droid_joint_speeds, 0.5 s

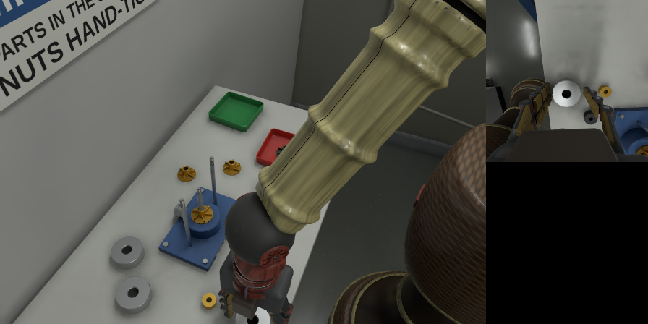R joints -57 23 37 85 0 34 -44, 351 486 25, 1 1 -100, 98 18 1, 73. Torso joints 261. Camera 229 692 670, 39 -56 -73, -82 -57 0

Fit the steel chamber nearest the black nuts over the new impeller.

[0.00, 0.00, 0.00, 0.00, 0.00, 0.01, 0.00, 0.60, 0.000]
